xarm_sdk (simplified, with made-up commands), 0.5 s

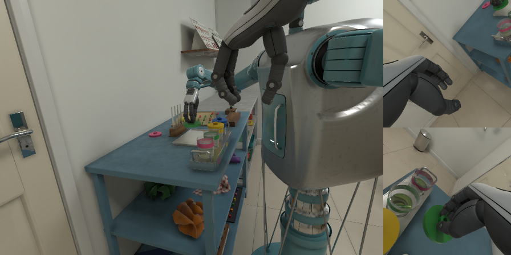R 404 -228 156, 1 0 -100, 38 93 0, 12, tips 15 35 124, 22 60 125, 4 64 125. L 299 337 331, 0 0 -100, -87 50 0, 34, tips 15 -22 124, 21 -71 125, 5 -72 126. Base. Camera 382 656 378, 3 -96 -28, -100 -1 -7
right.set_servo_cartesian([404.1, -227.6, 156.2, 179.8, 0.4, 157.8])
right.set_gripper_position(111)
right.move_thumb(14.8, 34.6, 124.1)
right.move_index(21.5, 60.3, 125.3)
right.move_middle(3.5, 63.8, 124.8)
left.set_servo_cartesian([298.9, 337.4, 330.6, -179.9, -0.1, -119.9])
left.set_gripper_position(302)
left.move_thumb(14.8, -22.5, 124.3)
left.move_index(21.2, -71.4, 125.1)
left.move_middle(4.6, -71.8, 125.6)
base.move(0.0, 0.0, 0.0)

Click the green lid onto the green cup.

right.set_servo_cartesian([328.6, -179.9, 149.9, 179.9, 0.3, 173.5])
right.set_gripper_position(3)
right.move_thumb(16.9, 49.6, 119.1)
right.move_index(20.7, 49.8, 121.6)
right.move_middle(3.8, 59.3, 123.2)
left.set_gripper_position(301)
left.move_thumb(14.7, -22.6, 124.3)
left.move_index(21.1, -71.0, 125.9)
left.move_middle(4.6, -71.7, 125.6)
